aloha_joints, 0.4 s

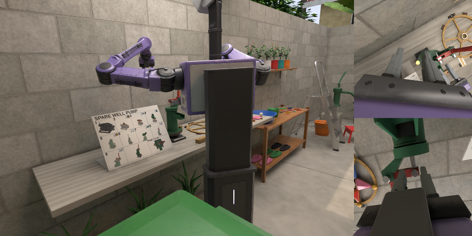R joints 120 -9 56 124 -134 -93 -16, 408 144 1068, 83 50 -26, -52 86 0, 31. L joints 122 80 93 121 -48 -111 -109, 462 312 1259, 50 -7 -86, -14 -99 0, 40. Torso joints 823. Base. Camera -929 364 1282, 96 -16 -23, -17 -98 -5
[2.126, 1.393, 1.630, 2.119, -0.835, -1.944, -1.898, 0.43, 2.093, -0.157, 0.974, 2.156, -2.343, -1.618, -0.287, 0.33, 0.823, 0.000, 0.000, 0.000]

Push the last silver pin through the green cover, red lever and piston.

[2.126, 1.392, 1.631, 2.117, -0.834, -1.945, -1.898, 0.43, 2.082, -0.139, 0.998, 2.284, -2.272, -1.783, -0.209, 0.33, 0.822, 0.000, 0.000, 0.000]
